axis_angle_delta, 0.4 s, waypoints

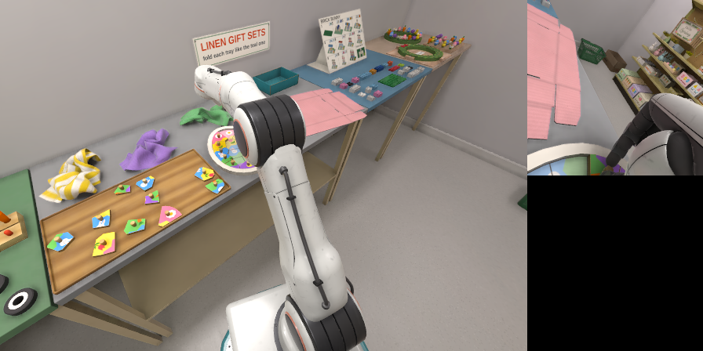R 644 -75 43, -6 -10 -99, -44 -89 12, 0, tips 22 51 176, 23 80 178, 10 64 89, -15 61 79, -32 59 72. Base. Camera 17 132 583, 64 -21 -74, -31 -95 0

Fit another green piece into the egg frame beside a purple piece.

position: 0.0 0.0 0.0; gripper: 0.4; thumb: 0.0 -0.3 0.0; index: -0.1 0.4 0.0; middle: 0.0 -0.1 0.0; ring: 0.0 0.0 0.0; little: 0.1 0.0 0.1
base: 0.0 0.0 0.0
